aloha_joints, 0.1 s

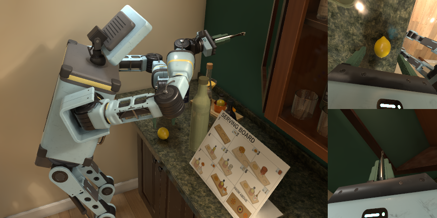R joints 129 24 -79 95 16 -65 -80, 651 -51 1418, 98 15 16, 20 -89 -40, 13. L joints 106 14 -89 107 -95 90 12, 391 -13 960, 0 -3 -100, -99 -16 1, 89. Torso joints 452. Base. Camera 145 -1387 1891, 15 84 -52, 99 -16 2
[1.854, 0.238, -1.546, 1.865, -1.650, 1.569, 0.218, 0.81, 2.249, 0.414, -1.375, 1.662, 0.275, -1.143, -1.390, 0.12, 0.452, 0.000, 0.000, 0.000]

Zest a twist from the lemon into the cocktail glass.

[1.825, 0.242, -1.603, 1.865, -1.698, 1.526, 0.202, 0.81, 2.245, 0.414, -1.376, 1.662, 0.272, -1.142, -1.388, 0.00, 0.453, 0.000, 0.000, 0.000]
